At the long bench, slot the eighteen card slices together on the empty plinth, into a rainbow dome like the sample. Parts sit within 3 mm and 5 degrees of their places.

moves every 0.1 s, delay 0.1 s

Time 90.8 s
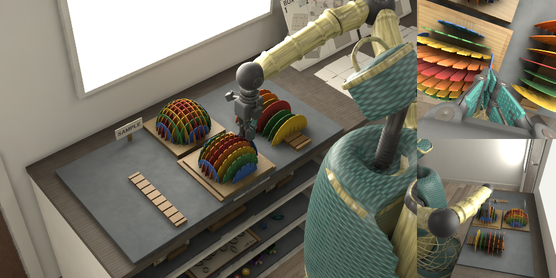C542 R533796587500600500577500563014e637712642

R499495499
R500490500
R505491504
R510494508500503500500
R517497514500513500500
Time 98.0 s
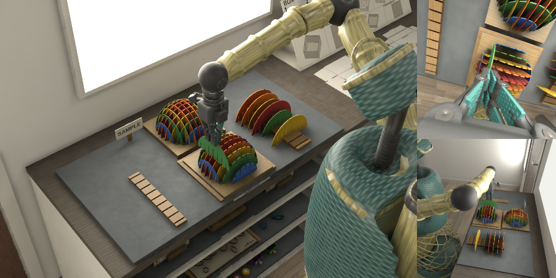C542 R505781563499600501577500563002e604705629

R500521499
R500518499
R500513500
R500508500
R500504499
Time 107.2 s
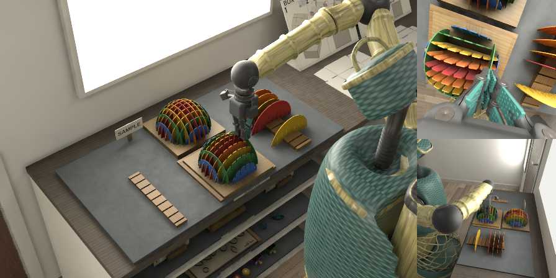C542 R529792583500600501577500563002e632711640

hold
R500499499500500500510
hold
R500497500500500500503
R499493500
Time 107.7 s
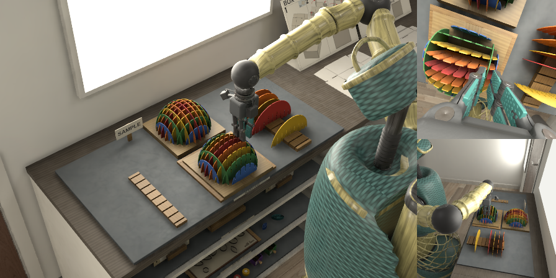C542 R529792583500600501577500563016e632710640

R502491501500501500497
R507494504501502500500e509501502
R514498509500508500500e518501503
R522500514500518500500e528498502
R527499517500525500500
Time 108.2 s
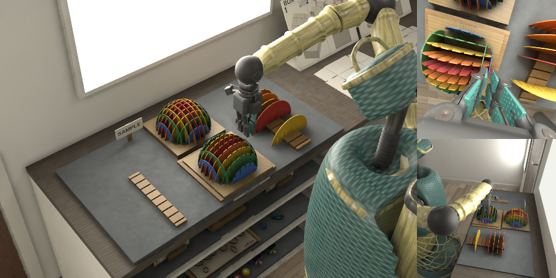C542 R535789587500600501585500552009e640710641

R528499516500528500500
R526500516500529500500
R525500515500529499500
R525499515500529499500
R524500515500530499500
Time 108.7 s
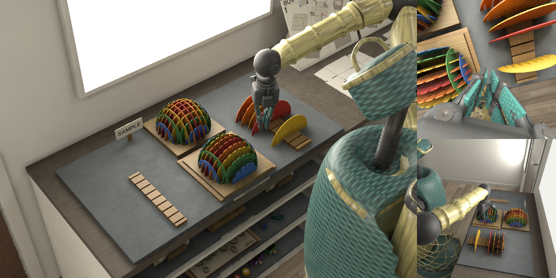C542 R548789595500600500600500506009e655708640

R524499515500530500500
R524500515500529500500
R525500515501529499500
R525500515500530499500
R526499516500529500500e534505495
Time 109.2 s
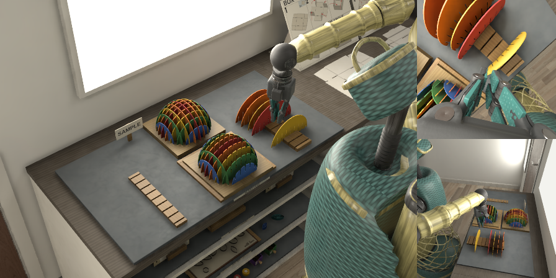C542 R561789603500600500588500452009e672707638

R528499517500527500500e535508495
R524500515500521499500e529507495
R517501510500513499500e520506497
R509504505501506499500
R504508502
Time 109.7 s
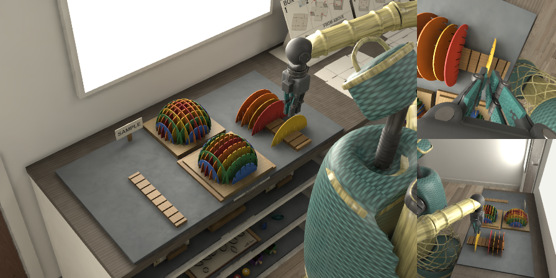C542 R573789610500600499564500423009e689710635

R500509500
hold
hold
hold
R500500500
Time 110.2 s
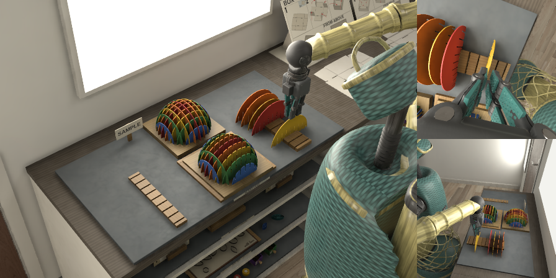C542 R574792610500600500563500423009e689711636

R500501500
R500505500
R500509499
R500512499
R500511500500500500491
R500507500
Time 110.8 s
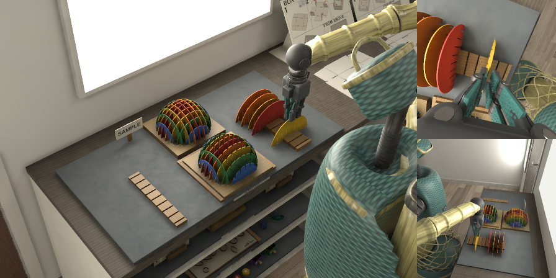C542 R574796610500600500563500423009e688713637

hold
hold
R499499500
R499494500
R500486500
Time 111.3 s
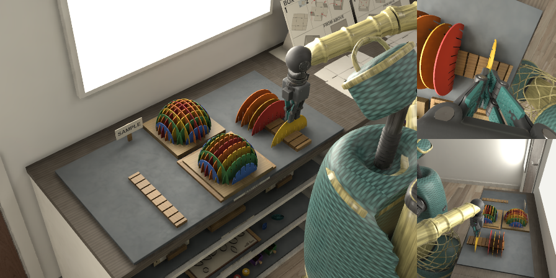C542 R574797611500600500563500423002e688713637

R500473499
R499461499
R497451498
R493447496500499500500
R482453488500492500500
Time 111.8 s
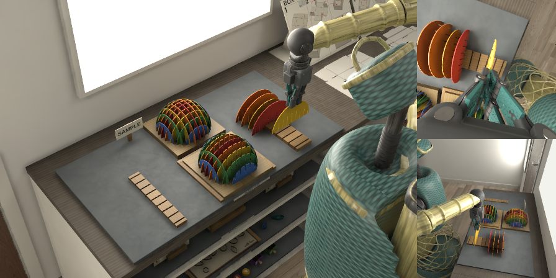C542 R573778610500600500563500423002e690707633

R471463481500485500500e470480498
R463478475500478500500
R460490473500472500500
R460497473499470500500
R461500473499469500500
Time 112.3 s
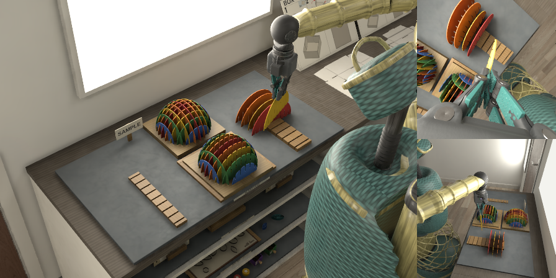C542 R557764599500600501587500451002e674697632

R463501475500469501500
R464501475500470501500
R464500475500470501500
R464501475499469500500
R464501475499470500500
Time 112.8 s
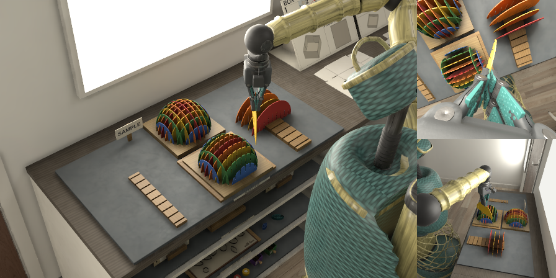C542 R535764584500600501599500512002e643695633

R463501474500470501500
R460500472500470501500
R460500472500472501500
R464500475500479501500
R471500480500487501500
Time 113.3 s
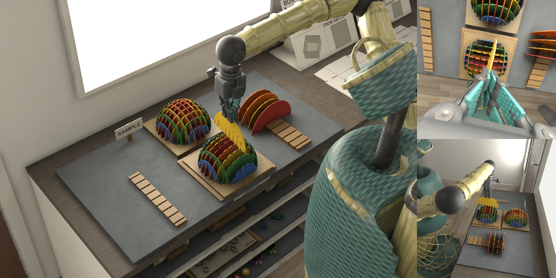C542 R514764570500600501581500559002e617698630

R482502488500494500500
R492506494
R498509498
R500510499
R500507500
